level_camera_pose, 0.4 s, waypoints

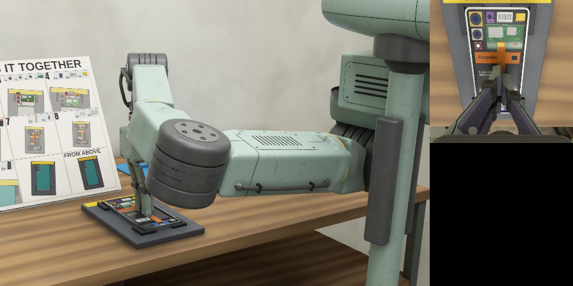R -113 440 1190, 0 100 0, 82 0 57, 0. Base. Camera 477, 1 26 97, 100 -3 0
R472610547500600500582500557000 B500500500

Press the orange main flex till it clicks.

R472614547500600500582500557000
